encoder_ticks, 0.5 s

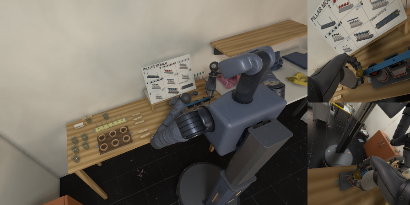R joints 64 46 -76 86 109 -92 -103, 451 -215 154, 0 0 -100, -77 63 0, 24, tips 15 28 124, 24 67 125, 6 67 125, -10 40 66, -21 39 59. L joints 25 22 -50 124 2 -104 60, 448 87 155, 0 0 -100, -99 -15 0, 23, tips 16 -29 124, 24 -65 125, 6 -67 125, -10 -40 65, -21 -39 58. Torso joints 793. Base. Camera -286 487 1097, 66 -20 -72, -37 -93 -8
2775,2570,1181,3029,3283,1004,875,24,15,28,124,24,67,125,6,67,125,-10,40,66,-21,39,59,2333,2301,1480,3457,2067,870,2736,23,16,-29,124,24,-65,125,6,-67,125,-10,-40,65,-21,-39,58,793,0,0,2048

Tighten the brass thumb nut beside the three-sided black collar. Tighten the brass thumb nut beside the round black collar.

2712,2761,1188,3244,3208,1419,1430,6,17,48,119,23,56,122,6,57,121,-10,40,60,-20,39,55,2416,2510,1488,3422,2564,1257,2179,4,17,-51,116,22,-54,121,6,-55,120,-10,-40,59,-21,-40,54,791,0,0,2048
